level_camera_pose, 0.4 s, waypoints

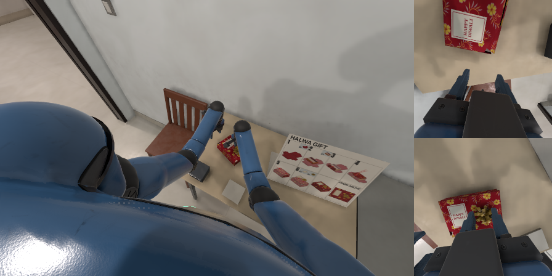R 193 774 438, 14 98 11, 62 0 -78, 38. L 50 771 533, 0 100 -1, -79 0 -62, 60. Base. Camera 866, 0 84 54, 100 0 0
R548693359514598511562500422038 L512693383500600499421500438060 B500500500

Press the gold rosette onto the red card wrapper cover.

R548693360514598511562500422032
